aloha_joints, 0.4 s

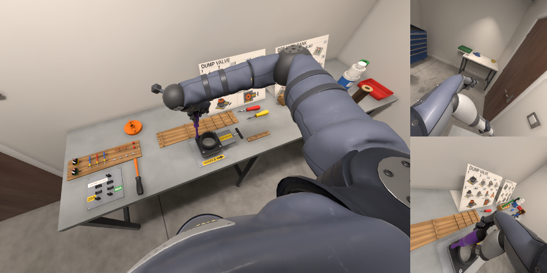R joints 83 28 -102 104 53 -104 132, 521 -157 1113, -1 -3 -100, 58 -81 2, 20, tips 15 27 124, 25 64 125, 6 59 124, -10 43 56, -22 42 51. L joints -2 139 22 138 -97 102 14, 396 404 1464, 74 40 -54, 48 -88 0, 96, tips 15 12 123, 21 -106 124, 4 -106 125, -13 -107 122, -28 -104 102. Torso joints 918. Base. Head -22 57. Camera 112 -27 1615, 50 -21 -84, -38 -92 0
[-0.027, 2.426, 0.387, 2.414, -1.691, 1.789, 0.246, 1.00, 0.015, 0.012, 0.123, 0.021, -0.106, 0.124, 0.004, -0.106, 0.125, -0.013, -0.107, 0.122, -0.028, -0.104, 0.102, 1.455, 0.496, -1.778, 1.820, 0.927, -1.810, 2.296, 0.21, 0.015, 0.027, 0.124, 0.025, 0.064, 0.125, 0.006, 0.059, 0.124, -0.010, 0.043, 0.056, -0.022, 0.042, 0.051, 0.918, 0.000, 0.000, 0.000, -0.390, 1.000]

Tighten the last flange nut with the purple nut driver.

[-0.022, 2.426, 0.389, 2.417, -1.686, 1.791, 0.247, 1.00, 0.015, 0.012, 0.123, 0.021, -0.106, 0.124, 0.004, -0.106, 0.125, -0.013, -0.107, 0.122, -0.028, -0.104, 0.102, 1.480, 0.550, -1.793, 1.894, 0.879, -1.738, 2.185, 0.05, 0.019, 0.049, 0.117, 0.022, 0.047, 0.119, 0.006, 0.055, 0.123, -0.010, 0.042, 0.056, -0.021, 0.041, 0.051, 0.917, 0.000, 0.000, 0.000, -0.388, 0.998]
